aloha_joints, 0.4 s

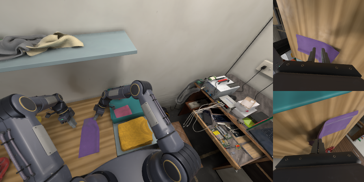R joints -15 79 14 62 13 48 -71, 499 187 856, -25 62 -74, -95 0 32, 2. L joints 10 52 -14 75 -5 72 78, 471 323 879, -37 -17 -91, 93 0 -37, 19. Torso joints 558. Base. Camera 51 -21 1572, 65 -19 -73, -28 -96 0
[0.167, 0.899, -0.247, 1.310, -0.083, 1.251, 1.358, 0.17, -0.268, 1.372, 0.239, 1.079, 0.234, 0.844, -1.248, 0.02, 0.558, 0.000, 0.000, 0.000]

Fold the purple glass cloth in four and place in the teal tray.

[0.198, 1.061, -0.222, 0.990, -0.038, 1.443, 1.357, 0.22, -0.227, 1.338, 0.277, 1.183, 0.299, 0.736, -1.339, 0.00, 0.559, 0.000, 0.000, 0.000]
